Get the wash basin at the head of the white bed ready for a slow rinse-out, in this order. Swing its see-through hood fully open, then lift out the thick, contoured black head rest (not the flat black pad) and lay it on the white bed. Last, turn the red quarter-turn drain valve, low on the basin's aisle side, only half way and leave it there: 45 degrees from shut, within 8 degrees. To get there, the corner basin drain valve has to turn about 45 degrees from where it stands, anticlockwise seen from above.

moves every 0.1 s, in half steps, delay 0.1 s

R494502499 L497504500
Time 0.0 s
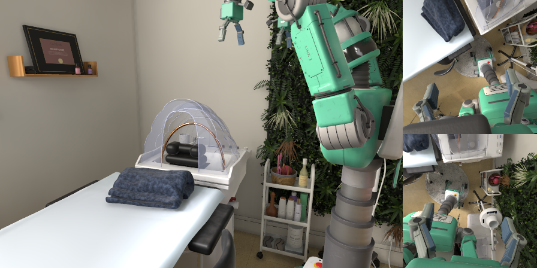C513 R601464578500600500564500577116e666451551 L527469502500600500564500576116e561452434

B504499497
B515496488
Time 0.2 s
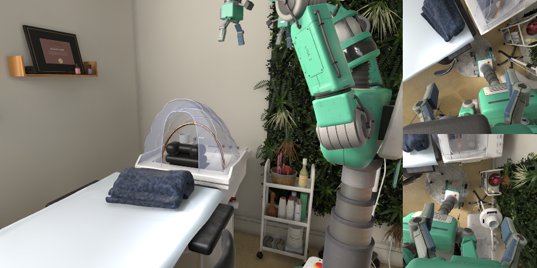C513 R601464578500600500564500576116e666451551 L527469502500600500564500576116e561452434

B530492477
B543488467
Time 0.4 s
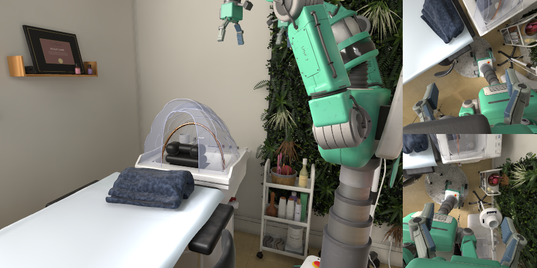C513 R601463581500600501566500575116e666451553 L526469507499600501566500575116e559452437

R492508516 L491508514 B552484461
B555483458
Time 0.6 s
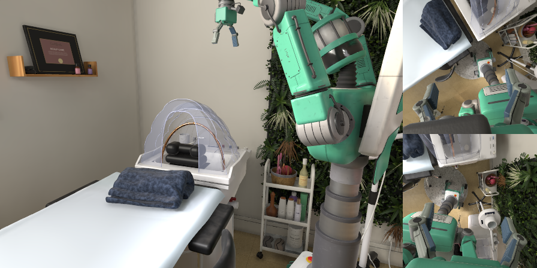C513 R601464592500600500570500571116e665451559 L522470522500600500570500571116e553452449

B554484458
B547487462
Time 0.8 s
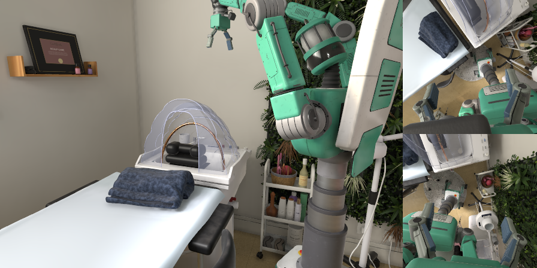C513 R602466610500600499574501567116e664450567 L519471545500600499574501567116e545452464

B537491470
B523496482
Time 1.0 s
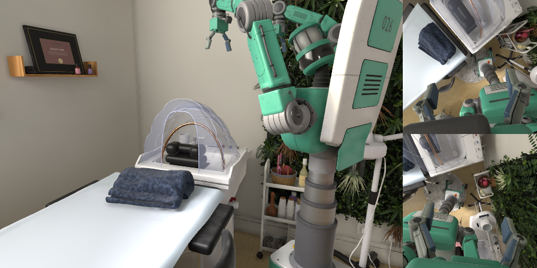C513 R605465620500600499578501563116e664450574 L518470559500600499578501563116e539451476

hold
hold
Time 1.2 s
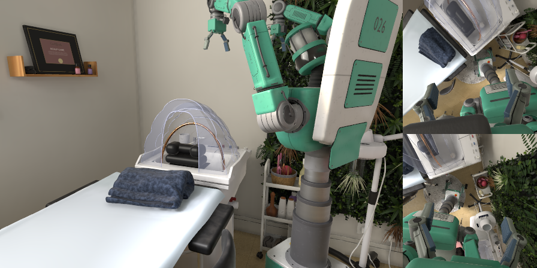C513 R604464621500600499579500561116e663450576 L516470563500600499579500561116e535451481

hold
hold
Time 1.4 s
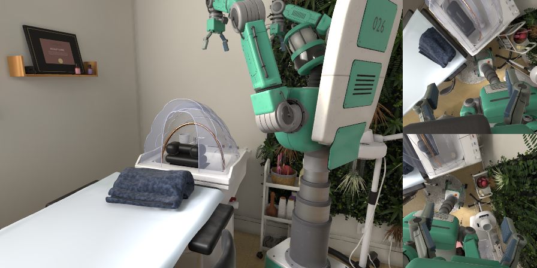C513 R604464619500600500579500561116e663450576 L516470561500600500579500561116e535451481

hold
hold
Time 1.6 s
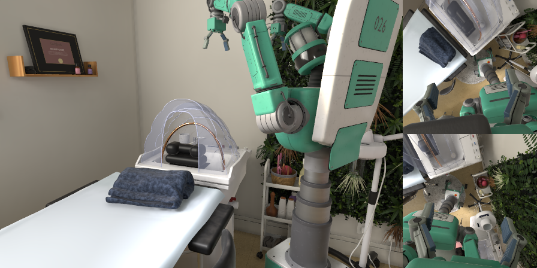C513 R604464619500600500579500561116e664449576 L516469560500600500579500561116e535451481

hold
hold
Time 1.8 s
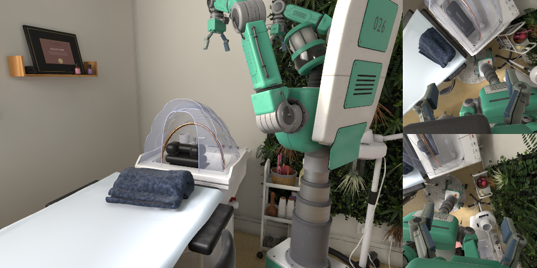C513 R605464621500600500579500561116e664450576 L517470562500600500579500561116e536451482

hold
L494504492
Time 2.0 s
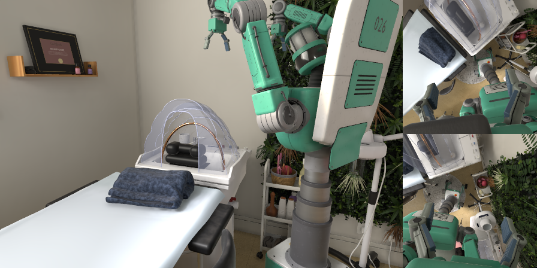C513 R605464620500600500579500561116e664450576 L517469562500600500579500561116e536451482

R498502497 L495510494502500499492
L487524493509496498500
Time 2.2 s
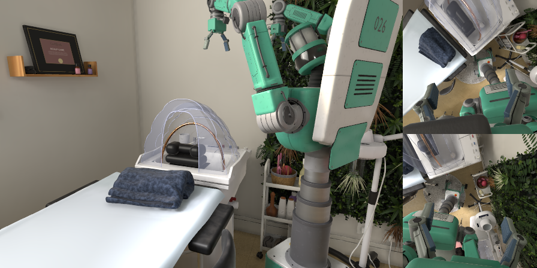C513 R604464620500600500579500561116e664450576 L517470561500600500579500561116e536451482

L473542488518492497478
L457562483525488493500
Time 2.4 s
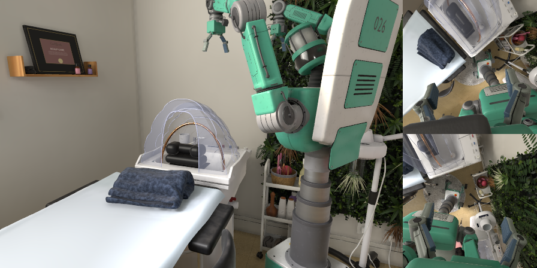C513 R605464621500600500579500561116e664450576 L515473561501600504578497562113e535450479

L447574480530484492474e472504453
L441580479532484493500e446516446
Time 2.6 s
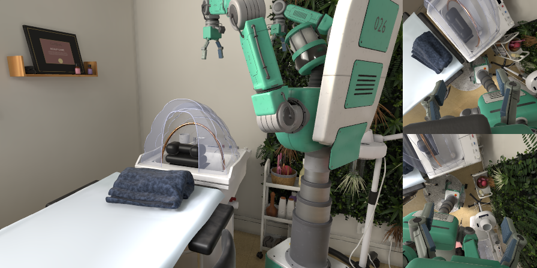C513 R605464620500600500579500561116e664450576 L510480560503599514575489565090e532450472

L443580481534484492484e425530444
L445578481534484492500e420542448
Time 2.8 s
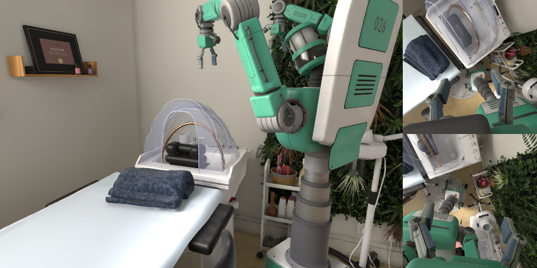C513 R605464620500600500579500561116e664450576 L504489558504597526571479568076e525452462

L445576481532484493483e425548454
L445576481532484493500e430552458
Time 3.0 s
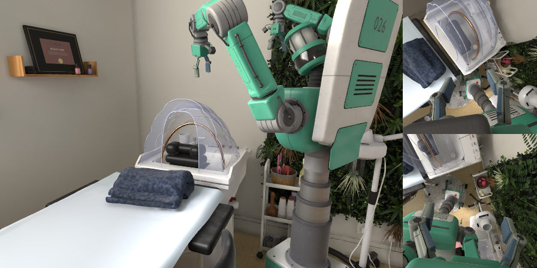C513 R604464620500600500579500561116e664450576 L499497557506593537566468568062e514458452

L447576483532484493483e438554462
L447578483532484493500e445558464
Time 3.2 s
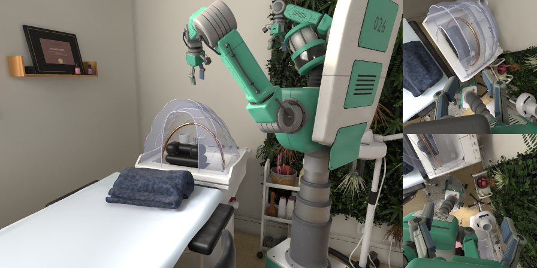C513 R604464620500600500579500561116e664450576 L493505555506587549561458568047e505466443

L445578481531484491484e449562466
L444578480531484491500e453568468
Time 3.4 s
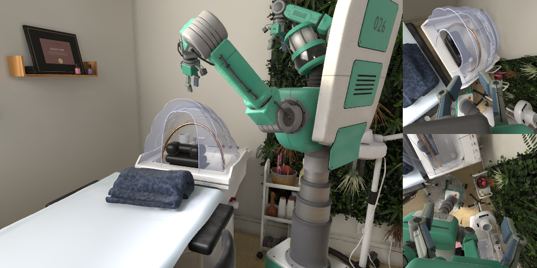C513 R605464620500600500579500561116e664450576 L487514554505581559555449566033e498475436

R499500496 L445578481532486493484e457574473
L445580484531486494500e456586476
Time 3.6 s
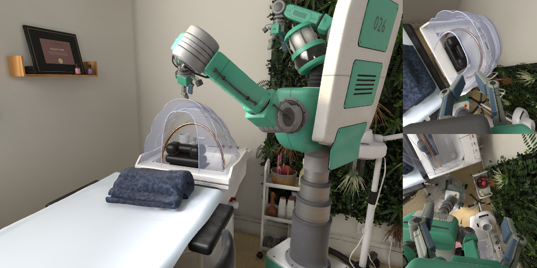C513 R605464620500600500579500561116e665449576 L482522553504573568550440562019e492485429

L448582492530484492489e457588490
L457584513525486493500e462566516
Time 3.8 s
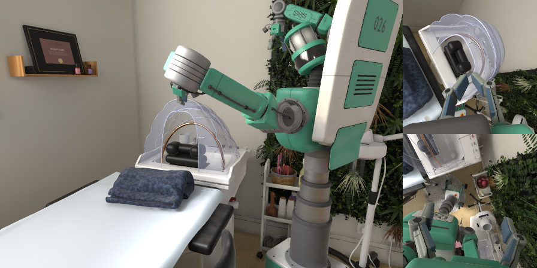C513 R605464620500600500579500561116e665450576 L476531552502565576545432557004e486499424

L467584536519490495500e471518548
L479578559e478460583
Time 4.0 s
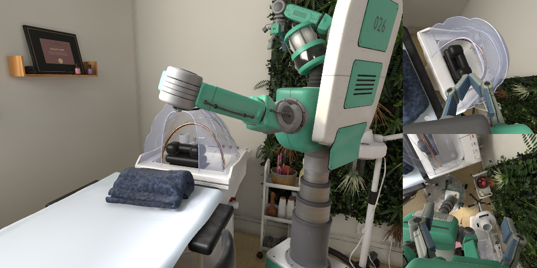C513 R604464620500600500579500561116e665449576 L472540554500558582541426553000e482511422

L492568574503498500500e482424612
L498562580
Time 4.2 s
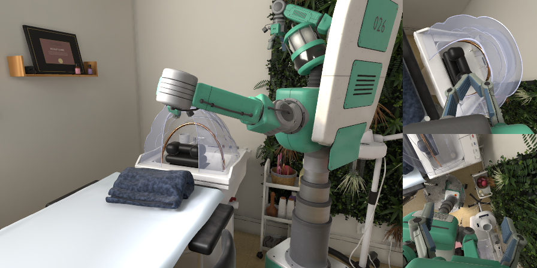C513 R604464620500600500579500561116e665450576 L470548561499556583540424551000e479512427

L499556574
L498544557
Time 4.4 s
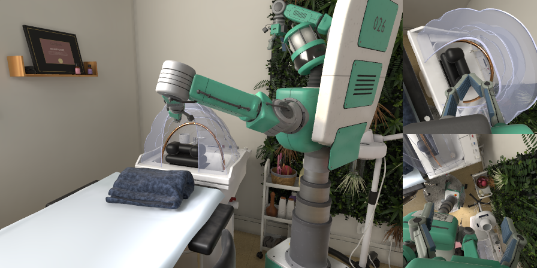C513 R605464620500600500579500561116e665450577 L470554570498556583540424552000e477507437

L496528538
L495512516
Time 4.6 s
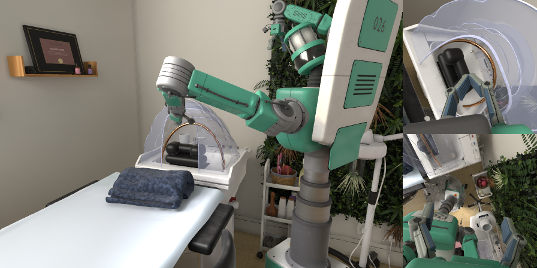C513 R605464621500600500579500561116e665450576 L470558576498556583540424552000e476503445

hold
hold
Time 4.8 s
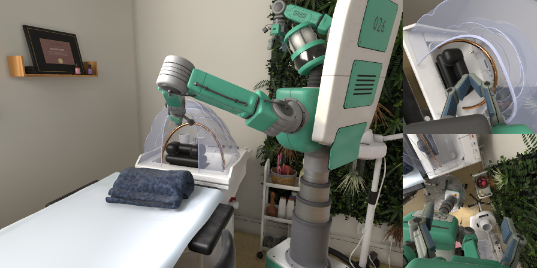C513 R605464620500600500579500561116e665450576 L470559577498556583540424552000e476503449

hold
L502482509
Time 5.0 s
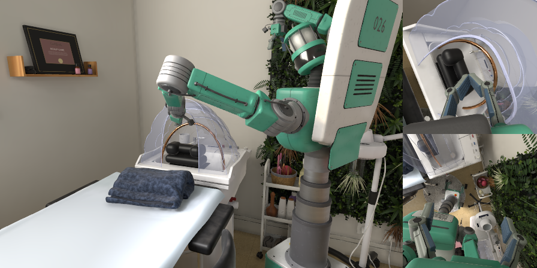C513 R605464620500600500579500561116e665450576 L470559577498556583540424552000e476502449

L508462524
L513448533
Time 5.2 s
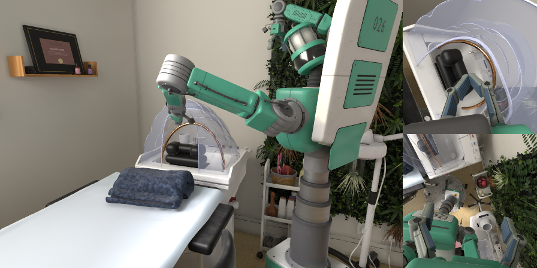C513 R604464620500600500579500561116e665450576 L470557579498555583540424551000e476502450

L516442538497498502500e525440569
L521426550494496505500e537422585
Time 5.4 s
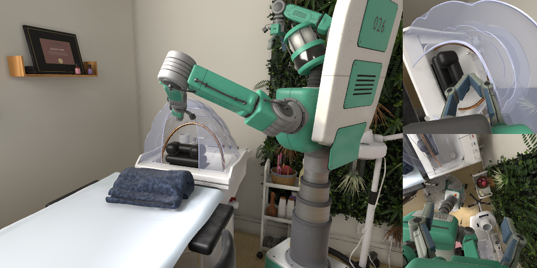C513 R604464620500600500579500561116e665450576 L472552582498556583540424552000e477499452

L526416561489494506500e548414599
L532414568488492504500e554418607
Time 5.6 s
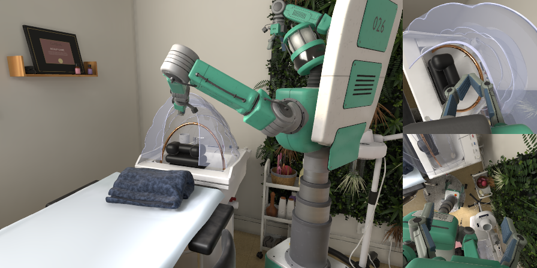C513 R604464620500600500579500561116e665450576 L474544588496559581540427555000e479493457

L534420570488490504500e558432612
L535424572489492506500e560442615
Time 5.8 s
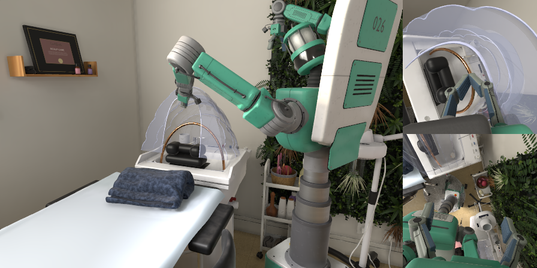C513 R604464620500600500579500561116e665450576 L477536596492563577539430560000e484486466

L534428574489492506500e563454618
L537432578489492506500e568466624
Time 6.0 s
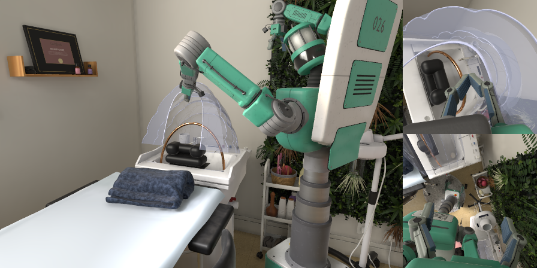C513 R605464620500600500579500561116e665450576 L480529605488566574539434565000e489480474

L538438579489490506500e573480631
L539444584489490506500
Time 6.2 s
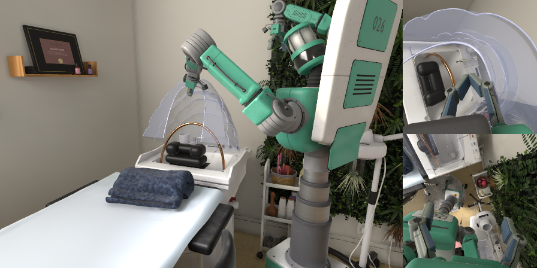C513 R605464620500600500579500561116e665449576 L484522614485569571538438569000e494477484

L540450588489492506500
L541460590489492506500
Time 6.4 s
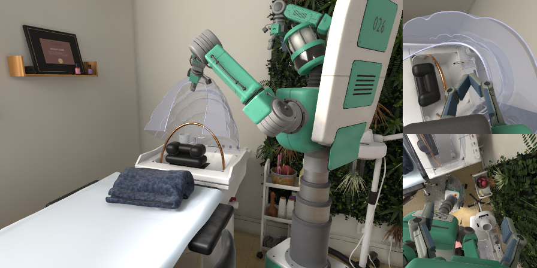C513 R605464620500600500579500561116e665450576 L488516623481572567536442573000e500475495

L540466588489490506500
L534478570492492506500
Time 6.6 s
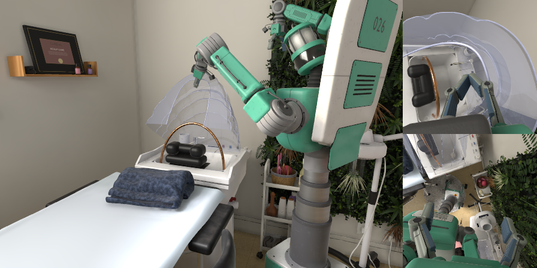C513 R605464620500600500579500561116e665450576 L492511633477574563535446576000e507476507

L526488551494494505500
L520494535495496504500
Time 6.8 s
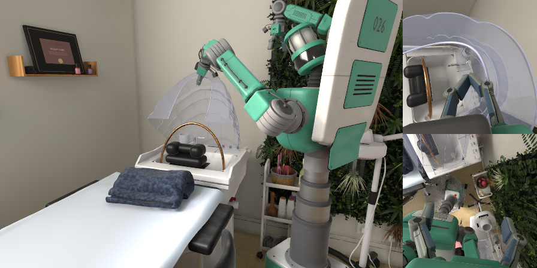C513 R605464621500600500579500561116e665450576 L495509641474576560534449579000e515479518

L517498525497496502500
L512502509
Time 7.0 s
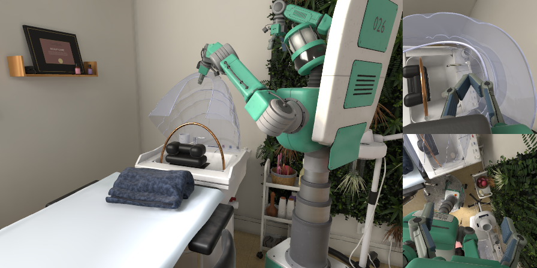C513 R605464620500600500579500561116e665450576 L497507645473576558533450580000e520483525

L505506496
L504506495498500501500
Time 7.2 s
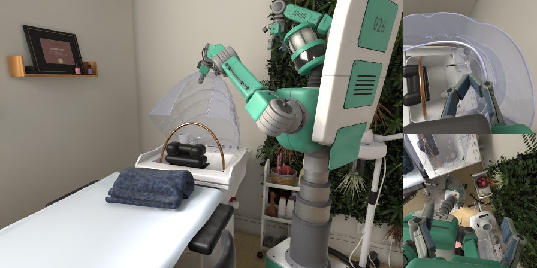C513 R604464620500600500579500561116e665450576 L498507646472577558532450581000e523485528

hold
hold
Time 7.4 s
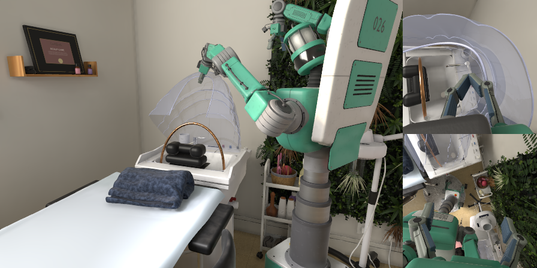C513 R604464619500600500579500561116e665450576 L497506646472577558532450581000e523486529

L498516474498502497510
L487518450496506491509
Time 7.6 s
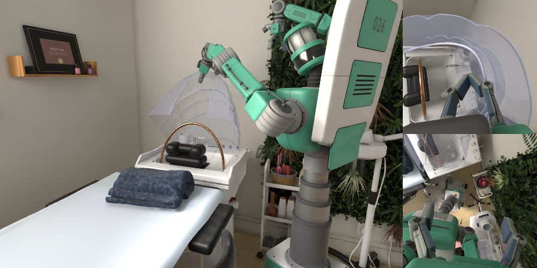C513 R604464620500600500579500561116e665450576 L497506646473577558532450581000e524486530

L472520421492510486500e456494468
L461518399491512482518e443494455
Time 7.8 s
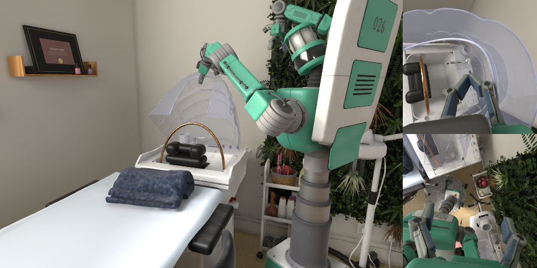C513 R605464621500600500579500561116e665450576 L497508642478579557533451581000e520483525

L454526391490510480500e443500453
L455536396489510483522
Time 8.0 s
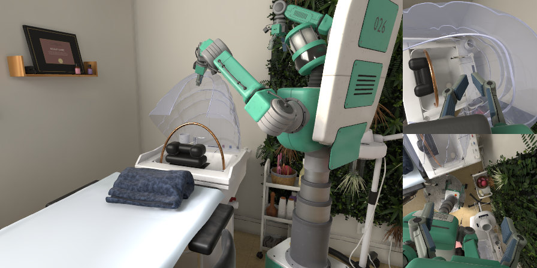C513 R606464621500600500579500561116e665450576 L494509631486582556533451581008e511480515

L461552404491510484500
L468562409491508484532
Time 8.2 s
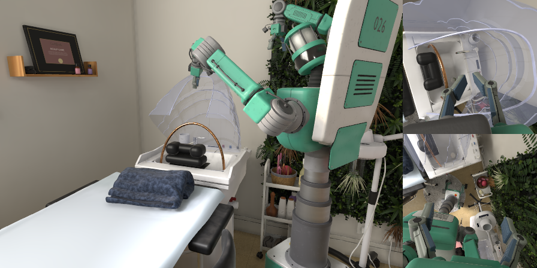C513 R604464620500600500579500561116e664449576 L489513621492584554533451581026e503480506

L473566412490508487500
L478568416491508489518
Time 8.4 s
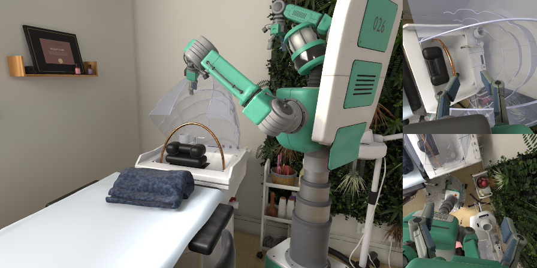C513 R604464620500600500579500561116e664450576 L486520612499586551533452581047e496481497

L477570417491508489500
L477570417491506489518e469528476
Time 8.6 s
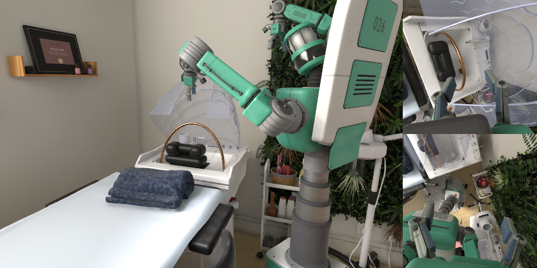C513 R605464620500600500579500561116e665450576 L484527603503587549534453582062e491482489

L475570418491506489500
L478574421491506489514
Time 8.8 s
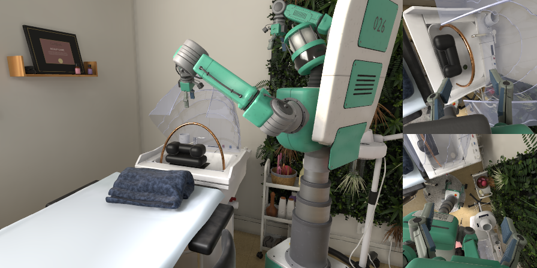C513 R605464620500600500579500561116e665449576 L482534595508588546533454582077e486486482

L483582432490506490500
L491590449490506493504
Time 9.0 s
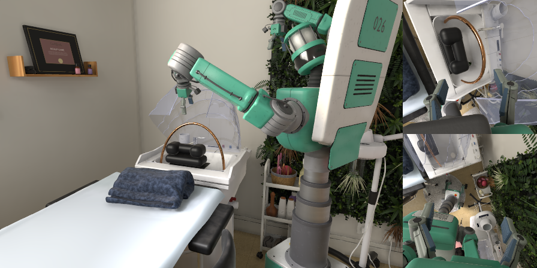C513 R605464620500600500579500561116e665449576 L480542587512589544533455583089e482490476

L505596476489504499500e495522539
L514602499488502501500
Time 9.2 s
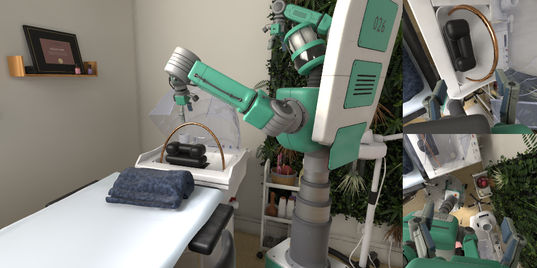C513 R605464620500600500579500561116e665449576 L479552583515590540534457584092e480493473

L521602514490500503500
L521596521490500503500
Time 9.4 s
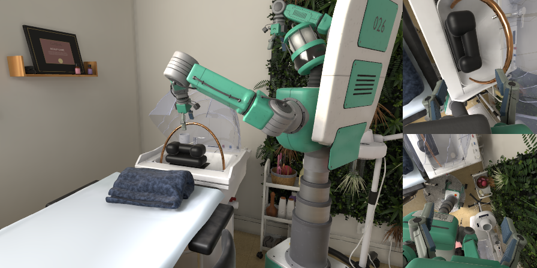C513 R604464620500600500579500561116e665449576 L481563584515592536535461585092e478496476

L516574518492500503500
L509550511e512512559
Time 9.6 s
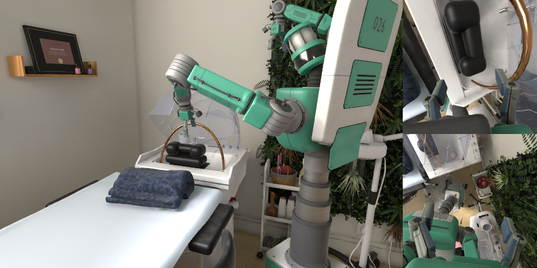C513 R605464620500600500579500561116e665449576 L484573586514594532535465587092e479498482

L502524503
hold
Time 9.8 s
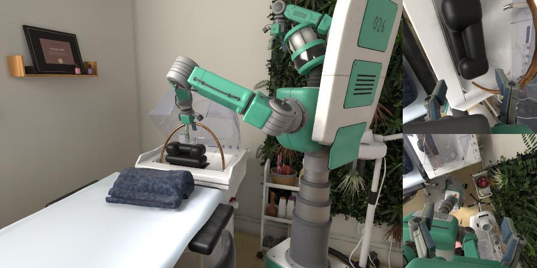C513 R605464621500600500579500561116e665449576 L485577588513594532536466587092e479500486

hold
hold
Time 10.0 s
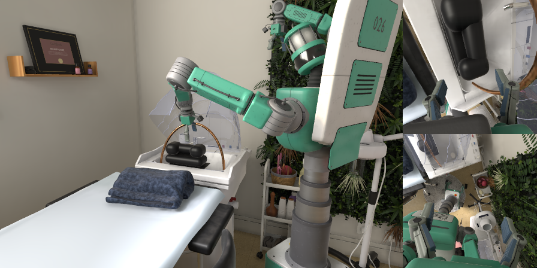C513 R605464620500600500579500561116e665449576 L485578588513594532536466587092e479500486

hold
hold
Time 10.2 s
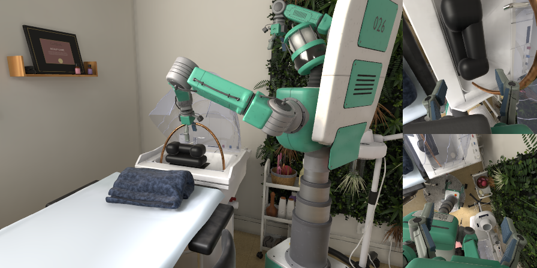C513 R605464620500600500579500561116e665449576 L484577588513594532536466587092e479500486

L499502496
L498502494
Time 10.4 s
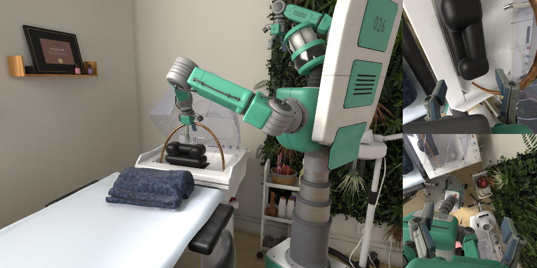C513 R605464620500600500579500561116e665449576 L484577588513594532536465587092e479500486

hold
hold
